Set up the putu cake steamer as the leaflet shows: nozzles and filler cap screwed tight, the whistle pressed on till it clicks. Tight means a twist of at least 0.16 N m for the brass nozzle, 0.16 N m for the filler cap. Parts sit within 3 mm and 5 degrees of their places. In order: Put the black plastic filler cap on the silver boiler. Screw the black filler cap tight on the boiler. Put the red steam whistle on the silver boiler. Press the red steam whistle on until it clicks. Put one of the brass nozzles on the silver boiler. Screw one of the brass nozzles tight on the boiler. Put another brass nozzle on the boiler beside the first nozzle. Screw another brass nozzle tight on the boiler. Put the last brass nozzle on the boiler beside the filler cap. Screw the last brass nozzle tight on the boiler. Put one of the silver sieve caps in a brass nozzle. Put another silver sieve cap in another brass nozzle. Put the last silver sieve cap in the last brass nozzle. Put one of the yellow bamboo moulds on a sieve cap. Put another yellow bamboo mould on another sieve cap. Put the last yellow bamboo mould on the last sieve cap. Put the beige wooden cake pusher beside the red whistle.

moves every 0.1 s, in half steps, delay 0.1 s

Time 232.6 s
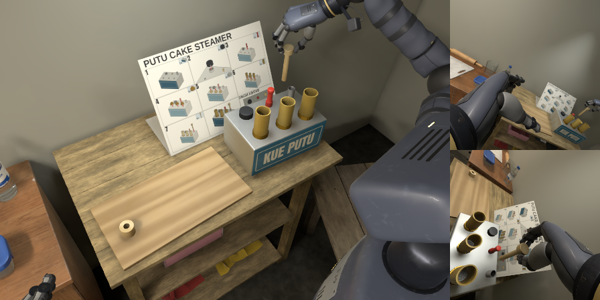C548 R547635465486597519401487495023t515528624i523565625m506565625r490543556l478542550e635630423 L462614287535532588590515458096t515512623i521394624m504394625r487393622l472396602e469683230

R526542529492506500500
R509534512492504500500
R503518503
hold
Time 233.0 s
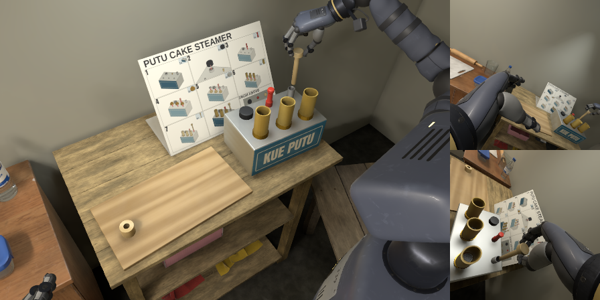C548 R554643472487598512401487502023t515528624i523565625m506565625r490543556l478542550e637631422 L462614287535532588590515458096t515512623i521394624m504394625r487393622l472396602e469683230

R500500498500500500500
hold
hold
R501504498501500504500
R503510497502500508500
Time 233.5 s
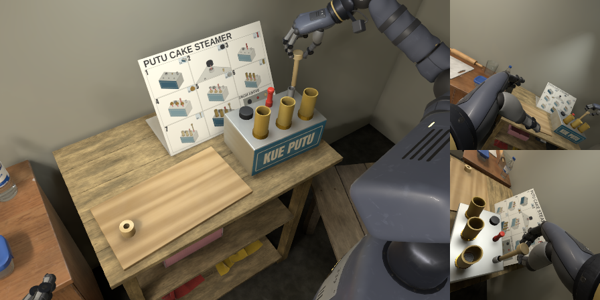C548 R554644472487599512401487502023t515528624i523565625m506565625r490543556l478542550e638631421 L462614287535532588590515458096t515512623i521394624m504394625r487393622l472396602e469683230

R504512499
R502512500500500502500
R498514500
R498512500
